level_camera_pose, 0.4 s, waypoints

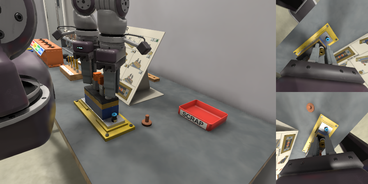R -62 202 439, -1 100 0, -20 0 -98, 22. L -148 202 526, -1 100 0, 19 0 98, 22. Base. Camera 317, 3 42 91, 100 -6 0
R485551360499600500480500402022 L463550381499600500519500598022 B500500500

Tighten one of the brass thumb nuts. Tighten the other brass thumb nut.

R483551358500600501415501447000 L464551383500600501584500554000
